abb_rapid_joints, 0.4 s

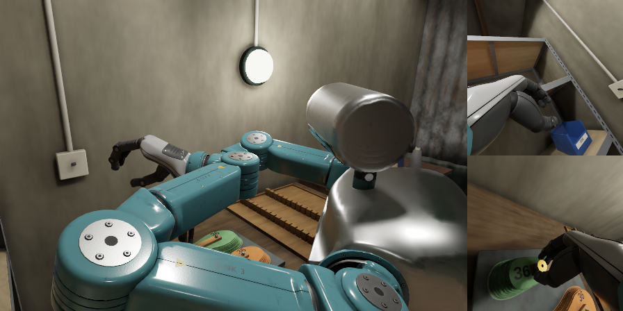R joints 108 12 -108 86 78 -105 144, 535 -124 75, 0 0 -100, 30 -95 0, 24, tips 13 27 124, 24 66 126, 6 65 125. L joints 120 33 -83 136 22 -115 100, 506 124 393, 83 5 -55, -52 -25 -81, 31, tips 15 -24 124, 24 -70 125, 6 -70 125. Torso joints 264. Base. Camera 101 594 614, 35 -89 -30, -93 -37 0
T_ROB_R: MoveAbsJ [108.1,11.7,-108.1,85.9,78.5,-104.9,143.9], vmax, fine, tool0;
T_ROB_R: g_MoveTo 23.9;
T_ROB_R: Set_thumb [13.3,26.6,124.3];
T_ROB_R: Set_index [24.2,66.2,125.6];
T_ROB_R: Set_middle [6.2,64.8,125.0];
T_ROB_L: MoveAbsJ [120.1,32.8,-83.1,135.8,22.2,-115.0,99.7], vmax, fine, tool0;
T_ROB_L: g_MoveTo 31.3;
T_ROB_L: Set_thumb [15.3,-23.8,124.5];
T_ROB_L: Set_index [23.8,-70.0,125.4];
T_ROB_L: Set_middle [6.4,-70.2,125.0];
Set_torso [264.4];
Set_base [0.0,0.0,0.0];

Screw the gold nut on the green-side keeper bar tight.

T_ROB_R: MoveAbsJ [111.2,19.4,-110.7,100.7,67.8,-93.4,126.8], vmax, fine, tool0;
T_ROB_R: g_MoveTo 28.6;
T_ROB_R: Set_thumb [14.5,25.3,124.3];
T_ROB_R: Set_index [24.2,68.4,125.4];
T_ROB_R: Set_middle [6.2,69.5,124.8];
T_ROB_L: g_MoveTo 31.7;
T_ROB_L: Set_thumb [15.5,-23.4,124.6];
T_ROB_L: Set_index [23.9,-70.2,125.5];
T_ROB_L: Set_middle [6.4,-70.5,125.1];
Set_base [-0.2,0.0,0.0];
